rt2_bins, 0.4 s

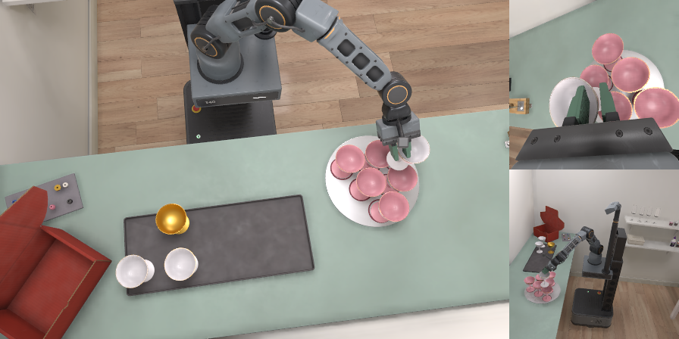R 482 468 229, 66 23 -71, 10 -97 -22, 20. Base. Camera 741 37 1165, -26 3 -96, 11 99 0

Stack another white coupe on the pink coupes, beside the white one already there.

0 123 123 142 129 126 129 200 128 128 128
